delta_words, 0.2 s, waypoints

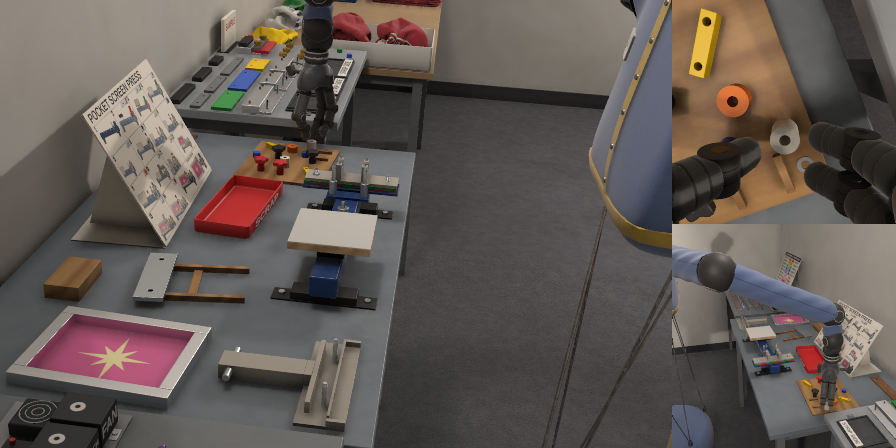R -22 737 2152, -1 100 0, 59 0 81, 31, tips 0 -27 176, 15 26 178, -15 26 178. Base. Camera 801, 2 42 91, 100 -5 0

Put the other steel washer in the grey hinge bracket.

R left 2 down 7 near 1 open 1t500500500i500500500m500500500 B500500500
